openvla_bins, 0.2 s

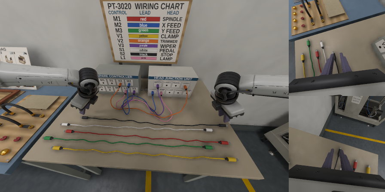R 408 108 494, 49 59 64, 11 69 -71, 26. L -328 75 528, -49 54 69, 23 -68 70, 26. Base. Head 3 44. Camera 487, 0 -72 -69

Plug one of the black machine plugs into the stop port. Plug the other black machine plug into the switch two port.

131 140 129 129 142 142 52 124 139 129 126 114 113 52 128 128 128 128 128
